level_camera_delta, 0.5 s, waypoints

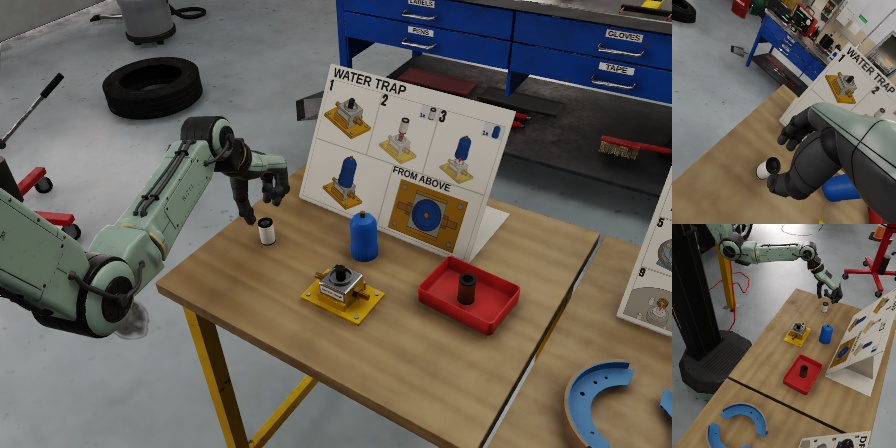R -199 735 987, 0 100 0, 50 0 86, 52, tips 19 21 149, 31 91 150, 8 92 150, -13 48 79. Camera 824, -4 62 78, 100 7 0

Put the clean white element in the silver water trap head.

R499532499500500500488t501506499i499496500m500496499r500500500
